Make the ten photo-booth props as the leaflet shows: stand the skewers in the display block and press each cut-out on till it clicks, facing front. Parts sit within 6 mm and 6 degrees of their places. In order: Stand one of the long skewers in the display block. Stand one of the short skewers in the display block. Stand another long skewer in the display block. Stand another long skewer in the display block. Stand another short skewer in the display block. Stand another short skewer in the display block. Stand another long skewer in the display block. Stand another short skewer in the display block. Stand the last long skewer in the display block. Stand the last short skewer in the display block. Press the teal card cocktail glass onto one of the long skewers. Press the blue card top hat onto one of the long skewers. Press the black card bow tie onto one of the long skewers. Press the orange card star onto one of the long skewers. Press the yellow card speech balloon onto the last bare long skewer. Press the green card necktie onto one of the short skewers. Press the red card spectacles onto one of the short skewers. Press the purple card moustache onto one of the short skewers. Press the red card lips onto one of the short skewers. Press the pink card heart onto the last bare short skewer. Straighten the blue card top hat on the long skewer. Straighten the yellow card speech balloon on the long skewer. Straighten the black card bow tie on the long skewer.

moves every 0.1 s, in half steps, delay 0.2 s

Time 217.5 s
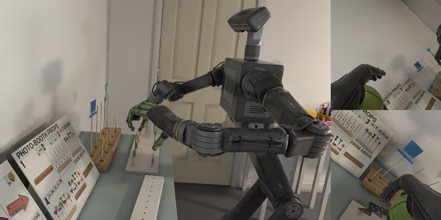C514 R475600564494600500400494499017t515531624i523562626m506563625r490540566l478539560e519569639 L492563454443562554545579458096t515512623i521394624m504394625r487393622l472396602e601554433

R504534502
R501526503
R502516501
hold
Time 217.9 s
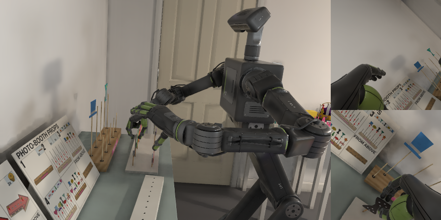C514 R475609564494600500400494499017t515531624i523562626m506563625r490540566l478539560e521574640 L492563454443562554545579458096t515512623i521394624m504394625r487393622l472396602e601554433

R504500502
hold
hold
Rt500505500i500494500m500495500
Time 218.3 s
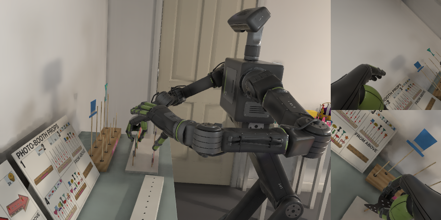C514 R475612564494600500400494499017t515531624i523562626m506563625r490540566l478539560e522575640 L492563453443562554545579458096t515512623i521394624m504394625r487393622l472396602e601554433

hold
Ri500493500m500495500
Rt500504500i500493500m500495500
Rt500504500i500494499m500495500
Rt500504500i500495499m500495500
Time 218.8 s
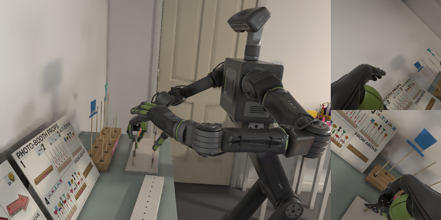C514 R475612564494600500400494499008t515535624i523557626m506558625r490540566l478539560e522575640 L492563454443562554545579458096t515512623i521394624m504394625r487393622l472396602e601554433

Rt500504500m500495500
Rt500505500i500499500m500500499
Rt501504499i499497499m500498498l500500499
Rt501508497i498494498m500495497r500500498l501501498
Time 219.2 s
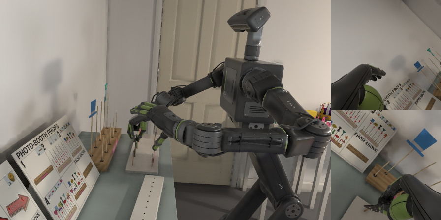C514 R475612564494600500400494499000t515538624i524552626m506554626r490540566l478539560e522575640 L492563454443562554545579458096t515512623i521394624m504394625r487393622l472396602e601554433

Rt501511495i498492497m500492497r500500497l501501497
hold
Rt501512496i498492497m499492497r500500497l501500497
R502486501m499493497r500500497e494490499
